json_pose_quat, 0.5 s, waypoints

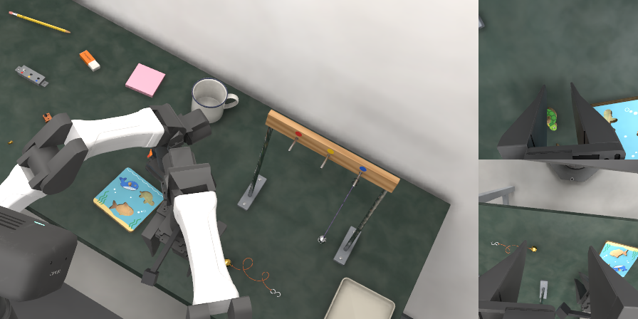R 260 -87 1022, 0 -2 -100, 0 100 -2, 75. L 481 -1 836, 1 -16 -99, -96 29 -6, 30. Camera -175 -299 2251, 49 15 -86, 49 -86 13
{"right": {"position": [0.260, -0.087, 1.022], "rotation": [0.001, -0.002, 1.000, -0.012], "gripper": 0.075}, "left": {"position": [0.481, -0.001, 0.836], "rotation": [0.045, 0.592, -0.801, 0.068], "gripper": 0.030}}

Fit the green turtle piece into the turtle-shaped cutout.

{"left": {"position": [0.499, 0.024, 0.845], "rotation": [0.050, 0.620, -0.781, 0.055]}}
